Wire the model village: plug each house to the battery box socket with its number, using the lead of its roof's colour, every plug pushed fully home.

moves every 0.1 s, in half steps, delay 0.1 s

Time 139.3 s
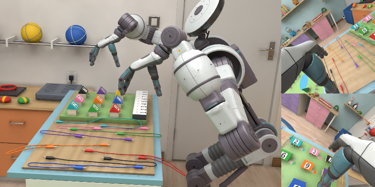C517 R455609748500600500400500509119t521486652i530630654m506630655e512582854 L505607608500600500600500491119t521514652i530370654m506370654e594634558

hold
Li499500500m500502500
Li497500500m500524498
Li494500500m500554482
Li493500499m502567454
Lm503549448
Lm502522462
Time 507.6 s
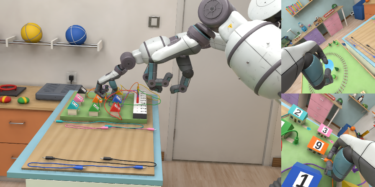C517 R455660755500600503400499507000t524543633i527571635m509556579e588566758 L522576497500600500600500491007t524461633i526421635m509446593e620581429

R497486510532490498500e489486495
R490484513536490498500e493498495
R486484516540492499500
R484492516540494499500
R478500514538496498500
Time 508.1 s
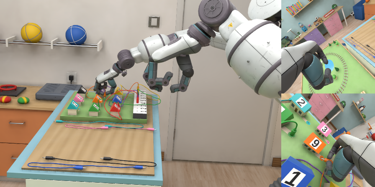C517 R453657760500594534400500499000t524543633i527571635m509556579e585564756 L522576497500600500600500491007t524461633i526421635m509446593e620581429

R477502511536498500500
R479506508532498500500
R488508503524498501500
R494506501
R500502500504500500500
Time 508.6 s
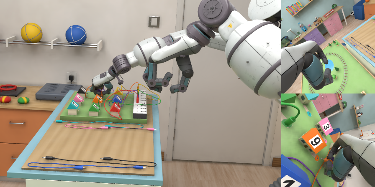C517 R448658762499584554400500498000t524543633i527571635m509556579e579565752 L522576497500600500600500491007t524461633i526421635m509446593e620581429

hold
hold
R503508494
R505516489
R503518492
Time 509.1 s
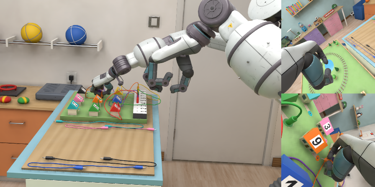C517 R449659761499584555400500498000t524543633i527571635m509556579e579565752 L522576497500600500600500491007t524461633i526421635m509446593e620581429

R498514500
R496510504
R496510504
R498508502
R500508498e493496495
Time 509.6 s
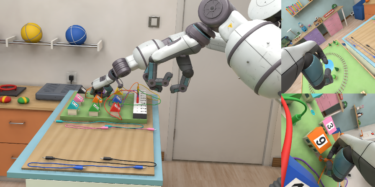C517 R448662762499584554400500498000t524543633i527571635m509556579e578567751 L522576497500600500600500491007t524461633i526421635m509446593e620581429

R500504496e498496498
R501500494e500498500
R501500492
R499498490
R499496488
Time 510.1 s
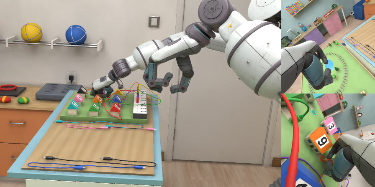C517 R449662760499584554400500498000t524544633i527570636m509556579e578566751 L522576497500600500600500491007t524461633i526421635m509446593e620581429

R499496488
R500496486
R500498486
R500498484
R502500486
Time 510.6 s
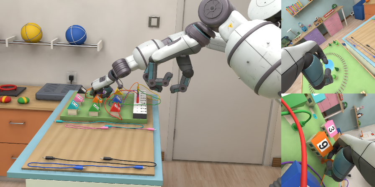C517 R449661757499584554400500498000t524544633i527571636m509556578e577566751 L522576497500600500600500491007t524461633i526421635m509446593e620581429

R501500490
hold
hold
hold
hold
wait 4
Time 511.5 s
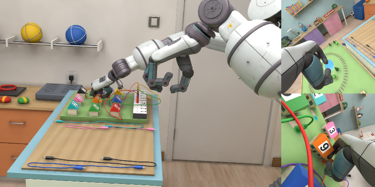C517 R449661756499584555400500498000t524544633i527571636m509556578e577566751 L522576497500600500600500491007t524461633i526421635m509446593e620581429

hold
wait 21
Rt502510496i502490495
R500502500t502515493i503486492m500500501
R500506500t502516492i503485491
R502510498i503484491
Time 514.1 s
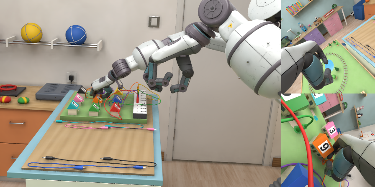C517 R449661756499584555400500498000t524544633i527571636m509556579e577566751 L522576497500600500600500491007t524461633i526421635m509446593e620581429

R502512498
R502516500t503516492m500500499
hold
hold
R502506500
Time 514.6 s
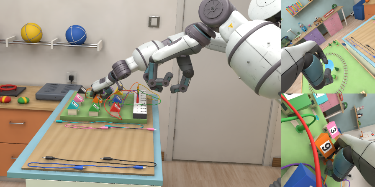C517 R449663756499584555400500498000t523545633i527571637m509556578e577567751 L522576497500600500600500491007t524461633i526421635m509446593e620582429

R502504500
hold
R502504500
Re498494498
hold
hold
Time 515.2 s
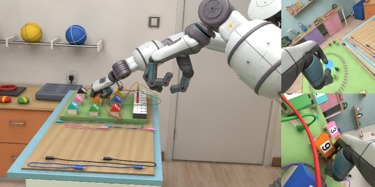C517 R449663756499584555400500498000t523545633i527571637m509556578e577566750 L522576497500600500600500491007t524461633i526421635m509446593e620581429

hold
R504504502t504522488i505477485m500500501
R505506505t504523487i505476484
R506508503t504524486
R506514503i505475483
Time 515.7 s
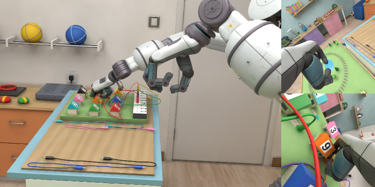C517 R449663756499584554400500498000t523545633i527572637m509556579e577566751 L522576497500600500600500491007t524461633i526421635m509446593e620581429

R506518503
R508522503i505475483
R506520503
hold
R504508502
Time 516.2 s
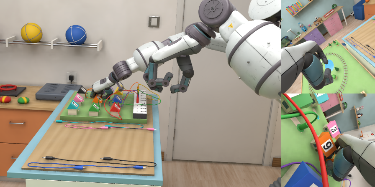C517 R449664756498584554400499498000t522546633i527572638m509556579e577567751 L522576497500600500600500491007t524461633i526421635m509446593e620581429

R504502500
hold
R504502500
hold
hold
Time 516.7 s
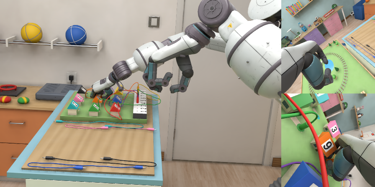C517 R449664756499584554400500498000t522546633i527572638m509556579e577567751 L522576497500600500600500491007t524461633i526421635m509446593e620581429

Rt505521488i505476483m500499501
Rt504511494i503487490m500499506
R504500500t502499499i500499496m500501509
Rt501494500i499504497m500499512
Rt501493501m499499512
Rt500494501i499503499m499499509
R500500502m500500506
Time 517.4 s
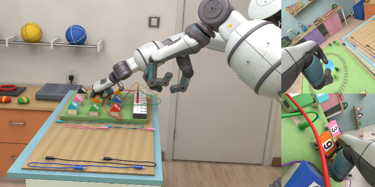C517 R450664756499584554400500498004t524541633i526576635m508554593e578567751 L522576497500600500600500491007t524461633i526421635m509446593e620581429

Rt500499500
Rt500501500i500499500m500501502
Rt500501500
R500494502
R500482504m500501500
